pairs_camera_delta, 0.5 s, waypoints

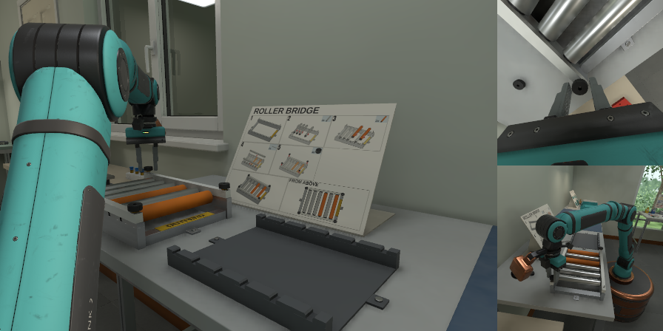R -307 4 985, 2 99 16, -95 7 -30, 33. Camera 248, -1 -99 -16

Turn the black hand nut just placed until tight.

position x=+0 y=+1 z=+0 rotation rx=+0.2 ry=-6.6 rz=-0.8 grip=-33
